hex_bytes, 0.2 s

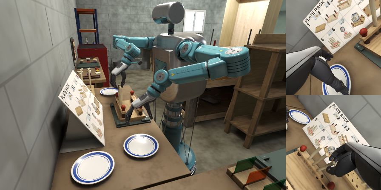R -139 334 915, 0 100 1, -86 1 -51, 19, tips 15 30 124, 24 63 125, 6 63 125. L -10 411 671, 0 100 0, 95 0 32, 96, tips 15 12 123, 21 -106 124, 4 -106 125. Base. Camera 516, 0 39 92, 100 -1 0

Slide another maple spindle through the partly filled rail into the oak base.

7C08156B5800800800BFA8007DC8008008277FF80082C800800800800800800800000800800800800800800800800800800800800
